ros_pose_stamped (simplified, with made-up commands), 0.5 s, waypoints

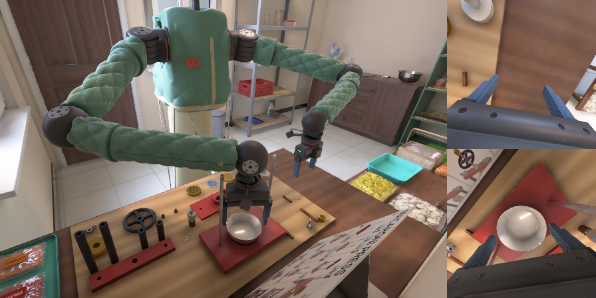R 803 -68 78, 1 0 -100, -30 -95 0, 107. L 637 279 71, -1 4 -100, -25 97 4, 90. Base. Camera 1212 -306 571, -81 33 -49, 36 93 3
right_pose: {position: {x: 0.8032, y: -0.0675, z: 0.0782}, orientation: {x: -0.989, y: 0.151, z: -0.007, w: 0.000}}
right_gripper: {position: 0.1067}
left_pose: {position: {x: 0.6374, y: 0.2785, z: 0.0712}, orientation: {x: 0.126, y: -0.992, z: -0.020, w: 0.003}}
left_gripper: {position: 0.0899}
base: {forward: 0.0000, left: 0.0000, turn_left: 0.000}

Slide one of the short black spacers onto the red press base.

right_pose: {position: {x: 0.7904, y: -0.1199, z: 0.1313}, orientation: {x: -0.970, y: 0.203, z: -0.125, w: -0.040}}
right_gripper: {position: 0.0771}
left_pose: {position: {x: 0.6372, y: 0.2786, z: 0.0713}, orientation: {x: 0.126, y: -0.992, z: -0.020, w: 0.003}}
base: {forward: 0.0000, left: 0.0000, turn_left: -0.001}
